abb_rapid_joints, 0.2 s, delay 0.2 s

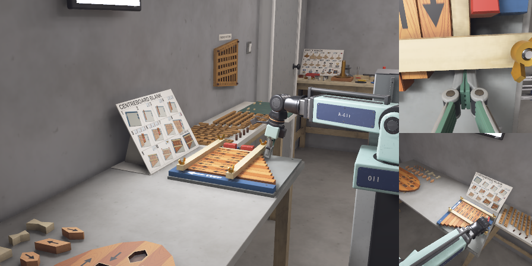R joints 111 89 8 8 4 -78 -20, -118 -492 895, 0 -20 -98, -100 1 0, 0. Torso joints 634. Base. Camera 1554 -31 1440, -88 -41 -26, -42 91 0
MoveAbsJ [110.6,89.3,8.2,8.2,4.2,-78.4,-20.2], vmax, fine, tool0;
g_MoveTo 0.0;
Set_torso [633.8];
Set_base [0.0,0.0,0.0];

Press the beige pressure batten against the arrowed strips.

MoveAbsJ [110.3,89.3,12.7,12.7,4.2,-78.4,-19.9], vmax, fine, tool0;
Set_base [-0.2,0.0,0.0];
